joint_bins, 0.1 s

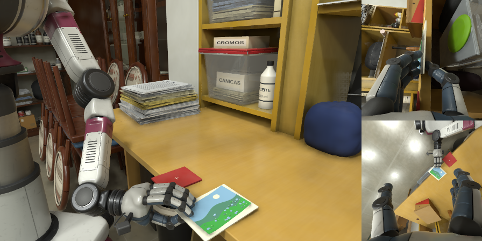R joints 161 18 26 106 -27 -66 -58, 452 -188 465, 0 0 -100, 0 100 0, 126, tips 0 -75 145, 23 74 147, 0 74 147, -23 74 147. L joints 37 -9 68 41 -46 80 -47, 553 -52 1, 100 1 0, 0 0 -100, 7, tips 0 13 145, 23 -7 147, 0 -12 146, -23 -9 147. Torso joints 278. Camera 631 -498 362, -18 93 -32, 98 18 -2

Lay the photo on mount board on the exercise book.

128 128 128 128 128 128 128 255 128 128 128 128 128 128 128 128 128 128 128 128 132 133 129 142 130 132 122 0 128 128 128 128 128 128 128 130 128 128 128 128 128
